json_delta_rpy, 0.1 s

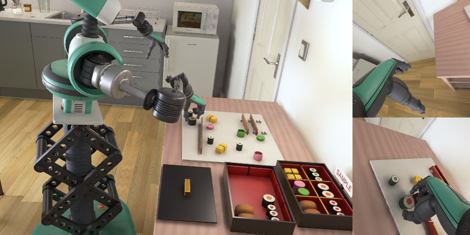R 480 -91 43, 0 0 -100, 96 26 0, 31, tips 15 15 124, 15 78 126, 7 43 74, -10 41 66, -22 39 60. L 423 338 211, 0 0 -100, -98 -18 0, 96, tips 15 12 123, 21 -106 124, 4 -106 125, -13 -107 122, -28 -104 102. Base. Camera -73 -1354 689, 32 85 -43, 95 -32 7

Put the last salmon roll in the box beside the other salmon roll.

{"right": {"position": {"x": 0.1, "y": 0.2, "z": -0.6}}}
